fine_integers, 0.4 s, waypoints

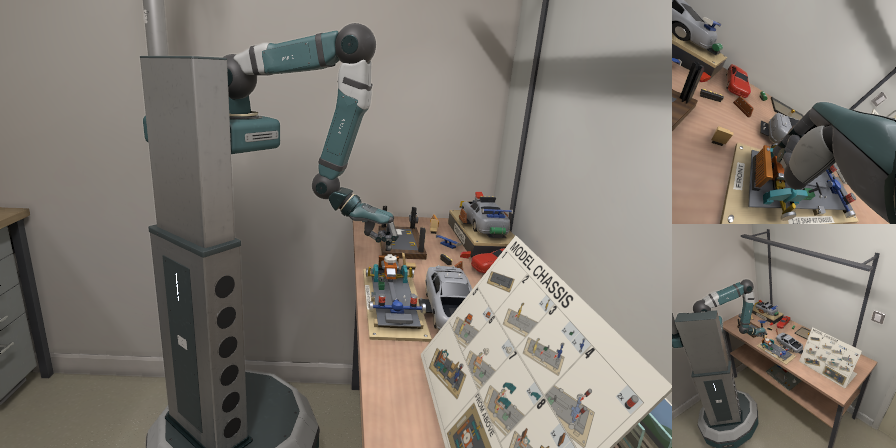R 243 -402 92, 19 -28 -94, 26 -91 32, 0, tips 21 44 80, 18 48 124, 6 43 74. Base. Camera -727 -1041 539, 72 62 -32, 66 -75 3
24289,-40183,9217,27919,4202,2152,0,2097,4424,8012,1768,4756,12450,602,4348,7405,0,0,0

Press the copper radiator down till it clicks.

24316,-40152,7287,27916,4174,2120,0,2094,4410,7981,1715,4717,12447,600,4348,7395,5,0,0
